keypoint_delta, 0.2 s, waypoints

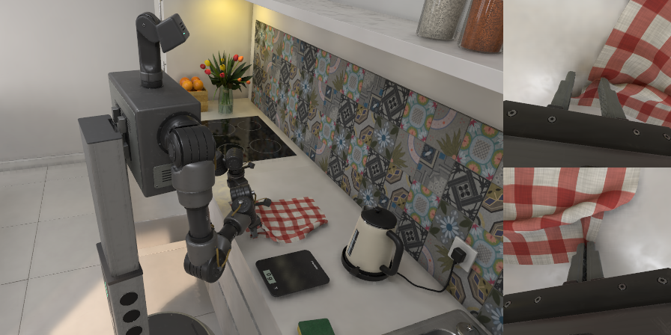R 65 951 1137, 27 95 15, 49 0 -87, 2. L 4 941 1361, 15 98 8, 49 0 -87, 36. Base. Camera 1323, 3 50 87, 100 -6 0

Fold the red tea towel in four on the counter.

R501502500502500495498500503 L495492499 B500500500
